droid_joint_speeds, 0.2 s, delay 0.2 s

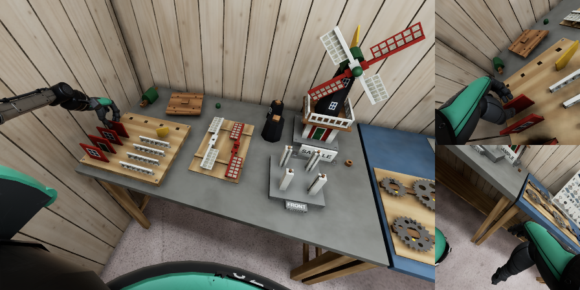R joints -48 -1 46 108 68 -51 -64, 115 -449 797, 1 1 -100, 100 0 1, 96, tips 15 -12 123, 21 106 124, 4 106 125, -13 107 122, -28 104 102. L joints 51 68 -70 51 111 -35 -34, 504 599 928, 0 0 -100, -100 0 0, 18, tips 15 -30 125, 23 -63 126, 6 -63 125, -10 -40 66, -22 -40 59. Torso joints 398. Base. Head 17 49. Camera 80 23 1453, 62 19 -76, 30 -96 0

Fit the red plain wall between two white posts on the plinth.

[0.00, 0.00, 0.00, 0.00, 0.00, 0.00, 0.00, 0.00, 0.000, 0.000, 0.000, 0.000, 0.000, 0.000, 0.000, 0.000, 0.000, 0.000, 0.000, 0.000, 0.000, 0.000, 0.000, -0.05, -0.06, 0.03, -0.08, 0.05, 0.03, -0.08, 0.81, 0.000, 0.000, 0.000, 0.000, 0.000, 0.000, 0.000, 0.000, 0.000, 0.000, 0.000, 0.000, 0.000, 0.000, 0.000, 0.000, 0.000, 0.000, 0.00, 0.00, 0.00]
